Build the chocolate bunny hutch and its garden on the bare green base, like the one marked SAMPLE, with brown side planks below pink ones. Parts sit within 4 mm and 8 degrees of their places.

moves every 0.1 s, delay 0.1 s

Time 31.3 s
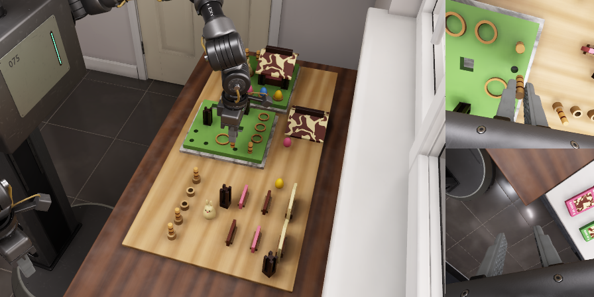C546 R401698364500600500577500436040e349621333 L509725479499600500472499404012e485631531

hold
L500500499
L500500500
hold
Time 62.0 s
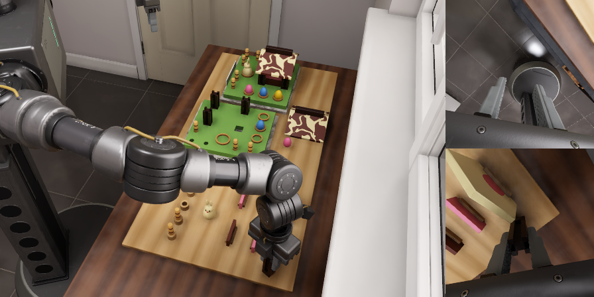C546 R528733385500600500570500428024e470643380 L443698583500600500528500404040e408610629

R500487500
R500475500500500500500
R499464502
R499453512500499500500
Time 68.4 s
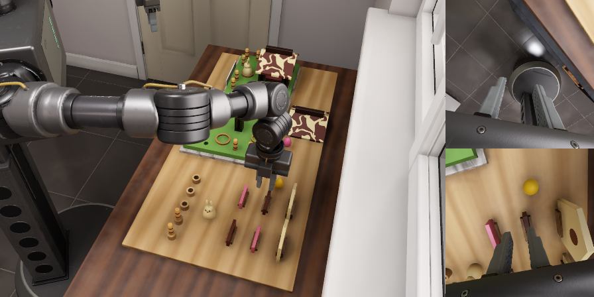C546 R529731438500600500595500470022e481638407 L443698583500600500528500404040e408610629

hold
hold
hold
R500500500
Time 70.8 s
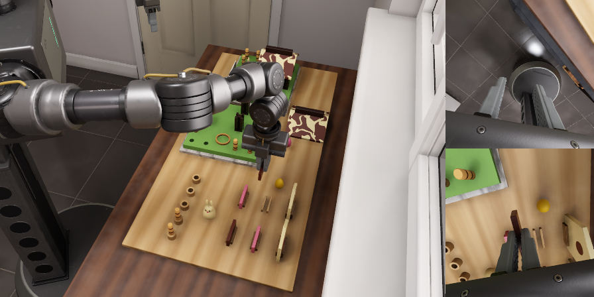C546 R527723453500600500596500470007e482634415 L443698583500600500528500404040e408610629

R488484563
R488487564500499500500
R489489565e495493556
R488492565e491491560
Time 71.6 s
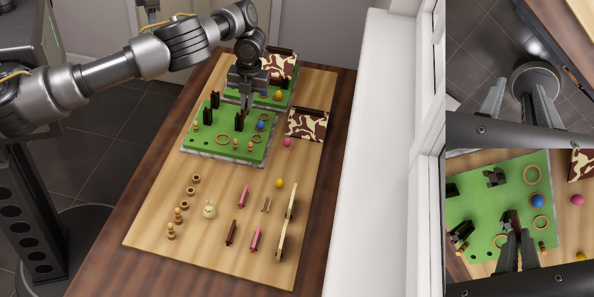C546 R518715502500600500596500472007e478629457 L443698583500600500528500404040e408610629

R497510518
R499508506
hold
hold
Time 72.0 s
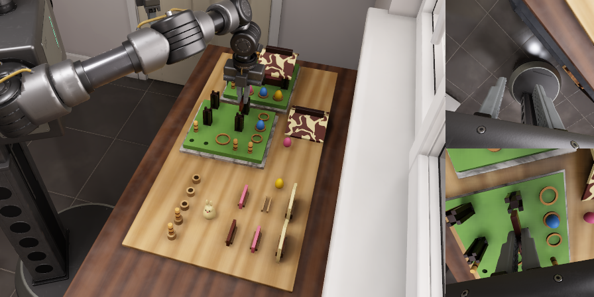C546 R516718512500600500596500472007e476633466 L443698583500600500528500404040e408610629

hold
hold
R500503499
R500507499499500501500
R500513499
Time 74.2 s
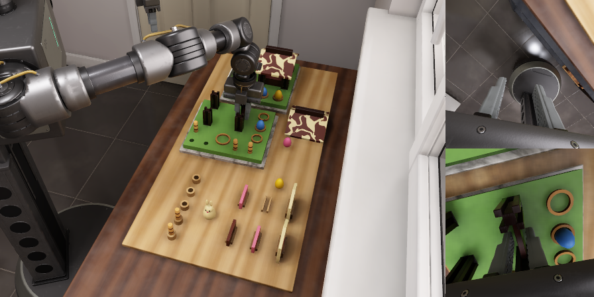C546 R516733511499600499596500472019e477644468 L443698583500600500528500404040e408610629

R498461487
R496461470
R495466453
R494477439
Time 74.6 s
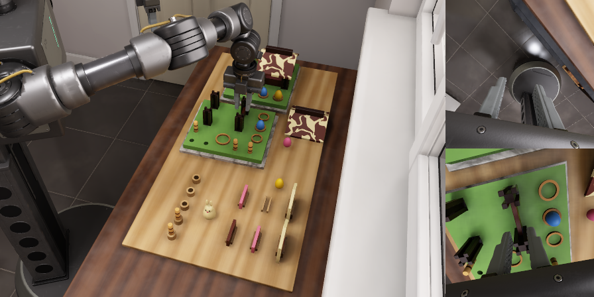C546 R515720507500600499596500473022e478633461 L443698583500600500528500404040e408610629

R494486433501501500500
R493496431
R493501432
R492507432
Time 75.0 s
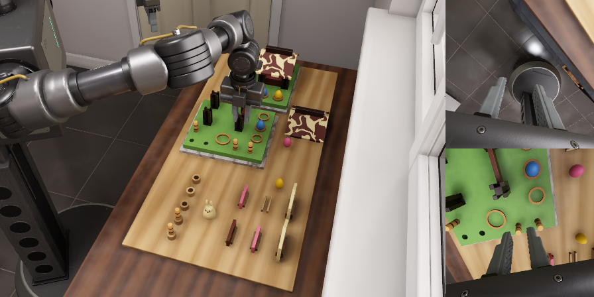C546 R513714482500600500596500472022e481626433 L443698583500600500528500404040e408610629

R492509432
R493512432
R493514432500501500500
R493517433e484507446
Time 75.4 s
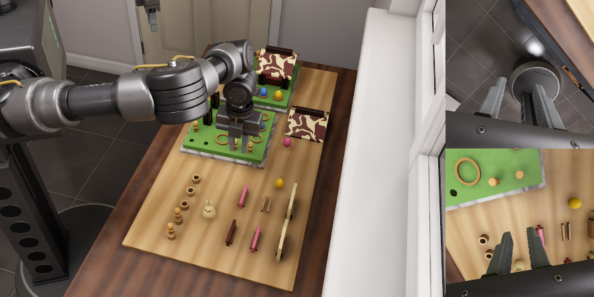C546 R510717457500600500596500472022e479627408 L443698583500600500528500404040e408610629

R493519435
R493520437
R493522438
R494523443500501500500
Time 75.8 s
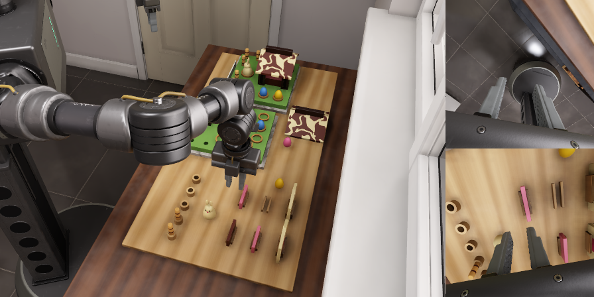C546 R508724431500600500596500471022e472630388 L443698583500600500528500404040e408610629

R495523453
R497519468
R498515482e494515488
R499508493e498510495
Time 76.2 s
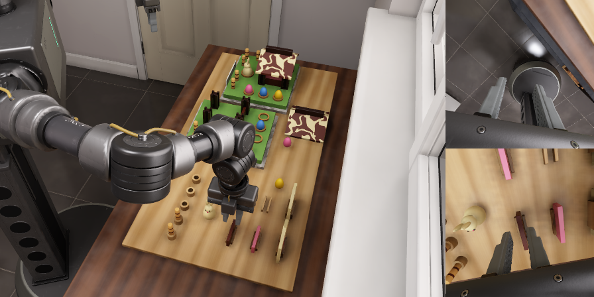C546 R506733412500600501595500470022e465636375 L443698583500600500528500404040e408610629

Re499506497
hold
hold
hold
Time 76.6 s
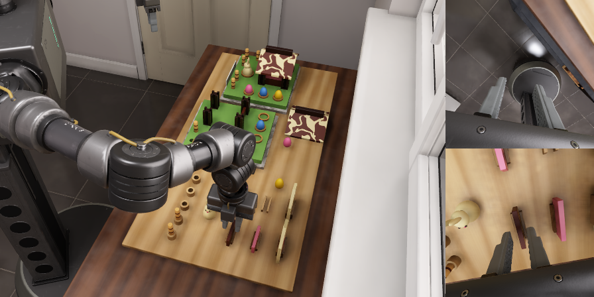C546 R506735410500600500595500470022e465639373 L443698583500600500528500404040e408610629

R500506500
R500513501
R500517500
R500515500500500500486
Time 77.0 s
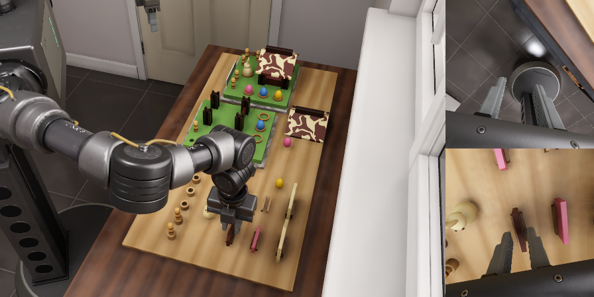C546 R506738411500600500595500470022e465640373 L443698583500600500528500404040e408610629

hold
R499503500
R500500500
R500499500
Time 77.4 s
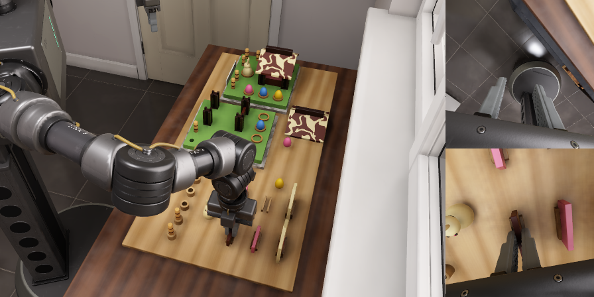C546 R505741410500600500595500470008e466643374 L443698583500600500528500404040e408610629

R500490500
R500481502
R499473512
R496471526
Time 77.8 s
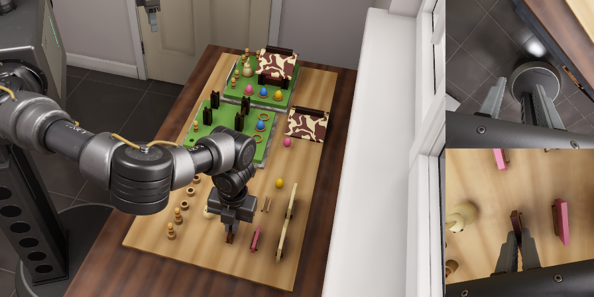C546 R506736411500600500595500470008e465641373 L443698583500600500528500404040e408610629

R494471544
R493474557
R493478564e521483541
R492482565500499500500
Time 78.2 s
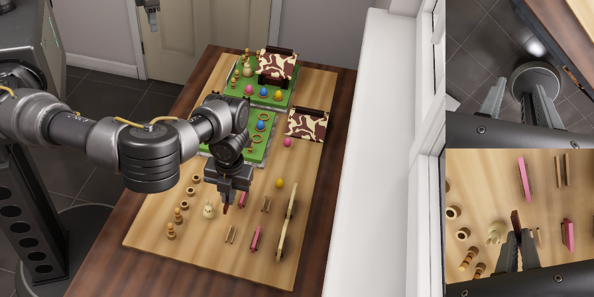C546 R503726428500600500595500470008e469635380 L443698583500600500528500404040e408610629

R492484567
R491486566
R491487567
R491488568e512482560
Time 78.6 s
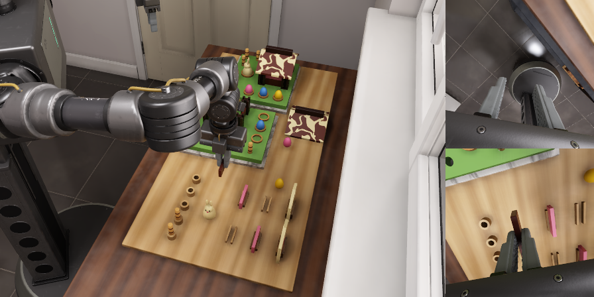C546 R500720453501600500596499471008e477630398 L443698583500600500528500404040e408610629

R491490568500499501500e508481563
R492490568e505485563
R491493567e503496561
R492493568
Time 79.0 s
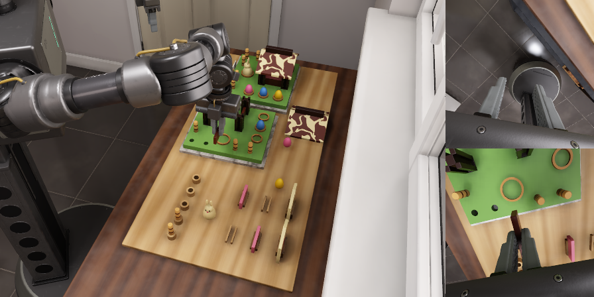C546 R497716480500600500596500472008e481625422 L443698583500600500528500404040e408610629

R492496567
R492498566
R491502561501499499500
R493506552
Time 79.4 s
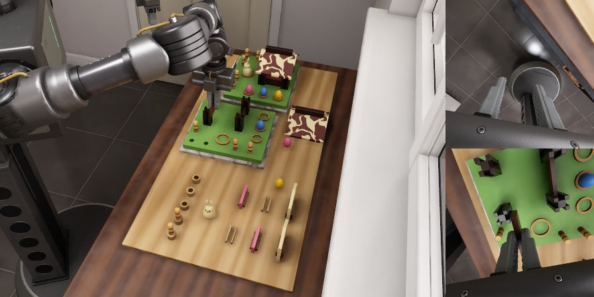C546 R494715505499600500596500472008e480625447 L443698583500600500528500404040e408610629

R495509535
R498510519
R500507507500500500500
hold
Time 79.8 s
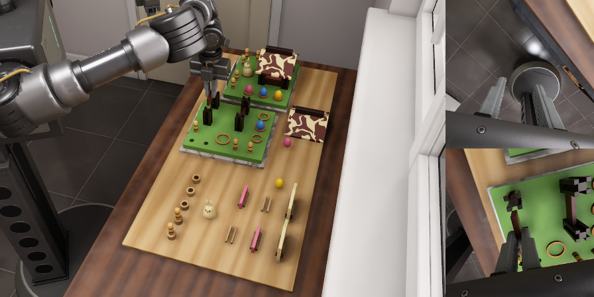C546 R492718518500600500596500472008e477628461 L443698583500600500528500404040e408610629

hold
hold
R500503500
R500507500
R500513499499500500500
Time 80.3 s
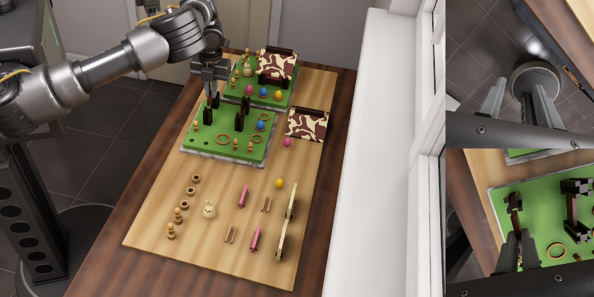C546 R492719519500600500596500472008e476629462 L443698583500600500528500404040e408610629

R500517499
R500526500
R500532500
R500529500
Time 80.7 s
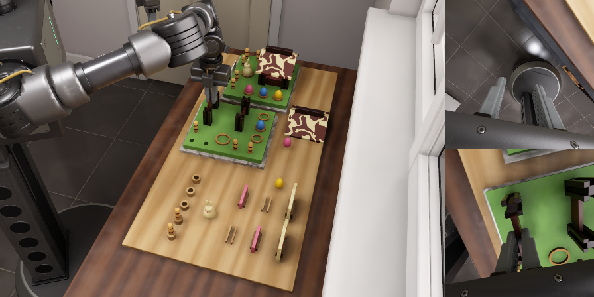C546 R492725518500600499596500472008e477634464 L443698583500600500528500404040e408610629

R500520500
R500510499
hold
hold
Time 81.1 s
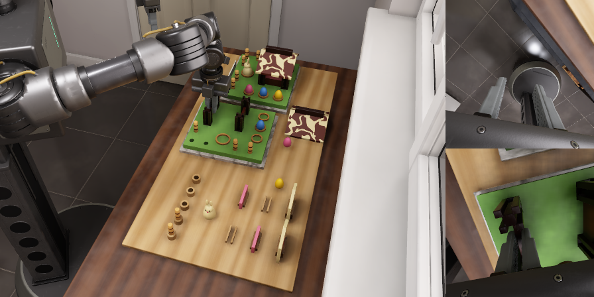C546 R492734518500600499596500472008e478640465 L443698583500600500528500404040e408610629

hold
hold
R500500500500500500512
hold
hold
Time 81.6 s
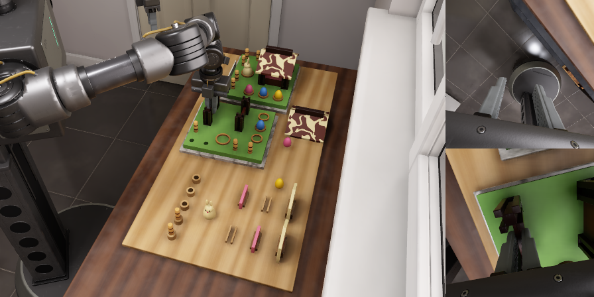C546 R492734518500600499596500472009e478640465 L443698583500600500528500404040e408610629

hold
R500496500
R500487500
R501476497
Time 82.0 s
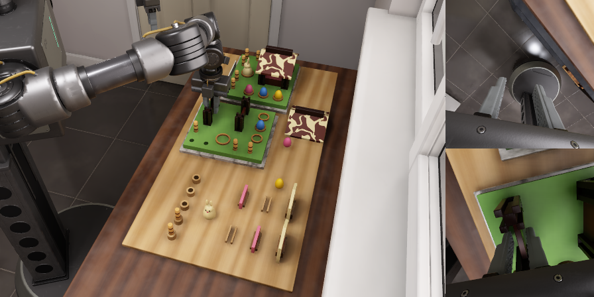C546 R492733518500600499596500472020e478639465 L443698583500600500528500404040e408610629

R502465491
R505461477500500500503
R510463461
R514471445e507474446
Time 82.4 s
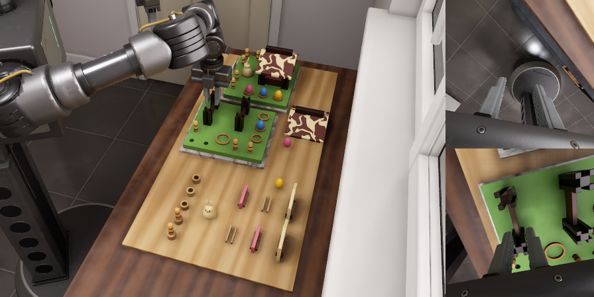C546 R493720513501600499596499472020e478631460 L443698583500600500528500404040e408610629

R516481437e506480441
R517491434e504487439
R517498433500501501500
R517502434
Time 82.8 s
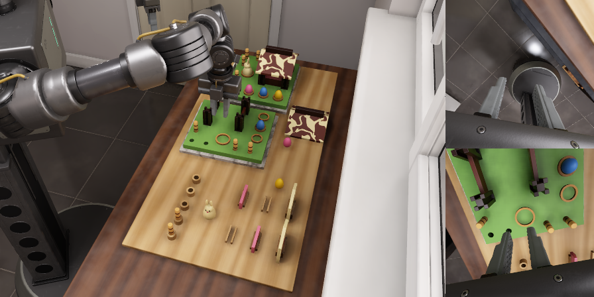C546 R500714489500600500596499472023e480623438 L443698583500600500528500404040e408610629

R517505434500501500500
R517507433
R517509433
R517511434
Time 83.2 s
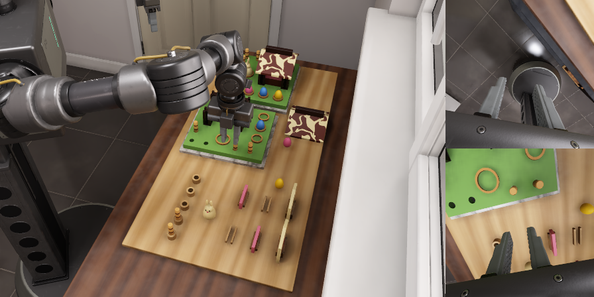C546 R506716464500600500596500471023e480624416 L443698583500600500528500404040e408610629

R517513435
R517515435500501500500e489508460
R516517436
R517518436
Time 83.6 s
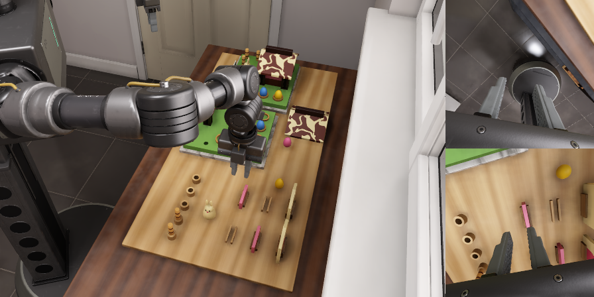C546 R513721439500600500596500471023e476628398 L443698583500600500528500404040e408610629

R516520437e489520467
R515521441e491522473
R513522447e493521479
R511520460e495520485
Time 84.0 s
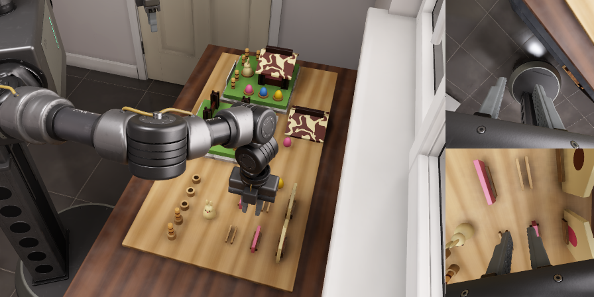C546 R519729415500600500596500471023e472634385 L443698583500600500528500404040e408610629

R507516475e498518491
R503511488
R501504496
hold
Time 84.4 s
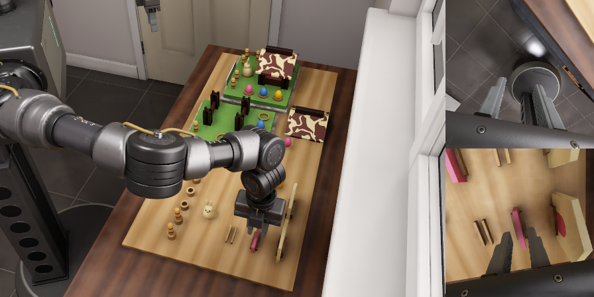C546 R521735406500600500596500471023e471641381 L443698583500600500528500404040e408610629

R500500500500501500500
hold
hold
R499506500
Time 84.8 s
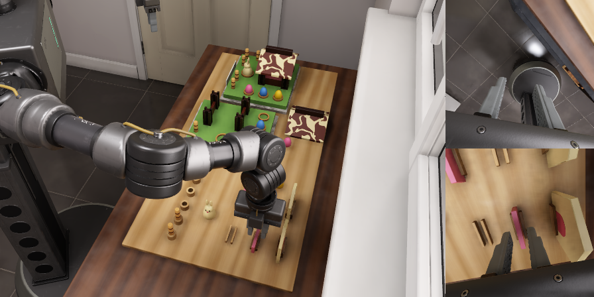C546 R521735406500600500595500470023e471641381 L443698583500600500528500404040e408610629

R499513500
R499517500
R500514501500500500485
R499509500
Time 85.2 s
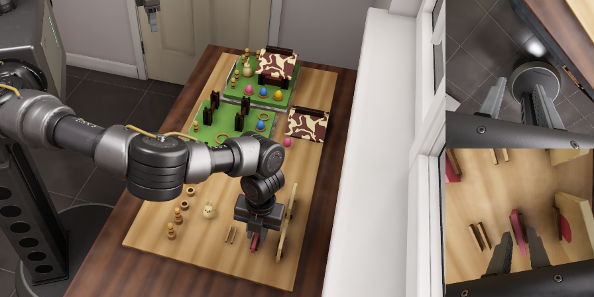C546 R521739405500600500595500470023e471643381 L443698583500600500528500404040e408610629

hold
R500500500
R500498500
R500490500500500500497
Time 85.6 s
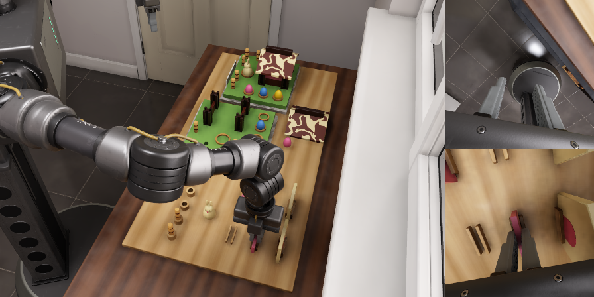C546 R521741406500600500595500470008e471644382 L443698583500600500528500404040e408610629

R500481502
R499473512
R498471525
R498471542
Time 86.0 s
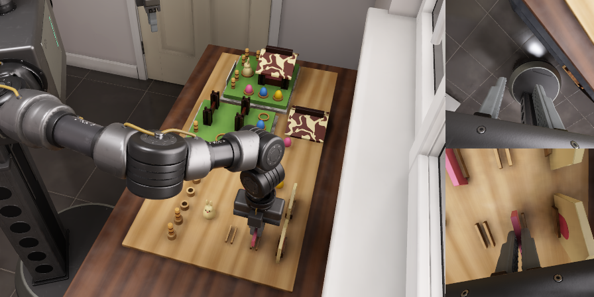C546 R521734408500600500595500470007e471641381 L443698583500600500528500404040e408610629

R498475555
R498478563500499500500
R497482564
R497484565e515488544
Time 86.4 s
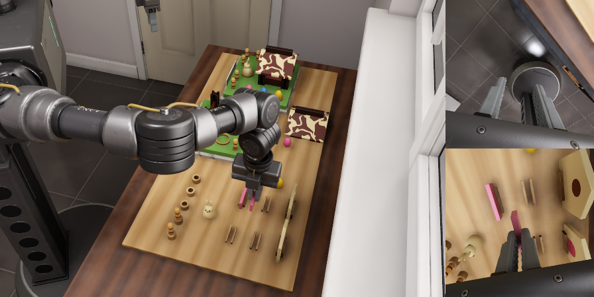C546 R520724429500600500596500470007e475636390 L443698583500600500528500404040e408610629

R496485566e513484548
R496487566e511483552
R496488567500499500500e509487553
R497490567e508494556
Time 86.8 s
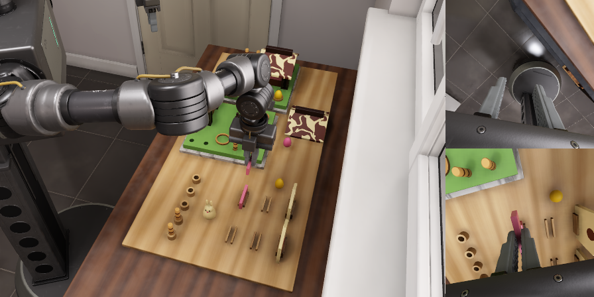C546 R519719454500600500596500471007e480630408 L443698583500600500528500404040e408610629

R497490566e505496556
R497492567
R497494567
R497497568501499500500
